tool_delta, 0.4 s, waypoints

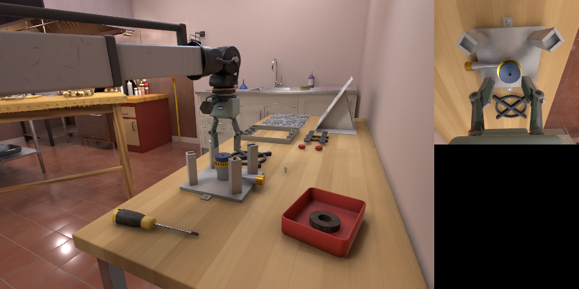R 17 195 653, 0 100 0, -89 0 46, 58. Base. Camera 311, -1 28 96, 100 4 0

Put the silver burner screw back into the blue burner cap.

R409396485500500500500 B500500500
